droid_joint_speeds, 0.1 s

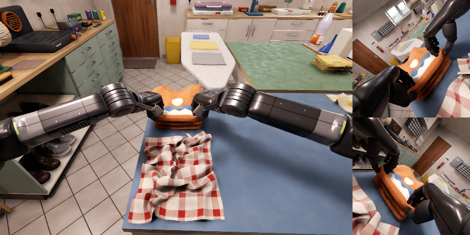R joints 90 38 -85 96 50 -50 46, 620 -83 924, 24 11 -96, 87 41 27, 13, tips 15 33 125, 21 61 126, 4 61 126, -13 60 122, -28 61 109. L joints 87 36 -82 96 49 -52 46, 621 71 924, 24 -11 -96, -88 40 -27, 13, tips 15 -33 124, 21 -61 125, 4 -61 125, -12 -60 122, -27 -60 109. Torso joints 230. Base. Head 0 34. Camera 133 0 1326, 76 0 -65, 0 -100 0

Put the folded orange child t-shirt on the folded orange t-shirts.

[0.01, 0.00, 0.00, 0.01, 0.06, -0.03, -0.02, 0.79, 0.002, -0.010, 0.002, 0.000, 0.013, 0.001, 0.000, 0.017, 0.002, 0.000, 0.022, 0.000, 0.000, 0.016, -0.002, 0.04, -0.02, -0.01, -0.01, 0.07, -0.07, -0.04, 0.79, 0.000, 0.000, 0.000, 0.000, 0.000, 0.000, 0.000, 0.000, 0.000, 0.000, -0.011, 0.000, 0.000, -0.024, -0.003, 0.000, 0.000, 0.000, 0.00, 0.00, 0.00]
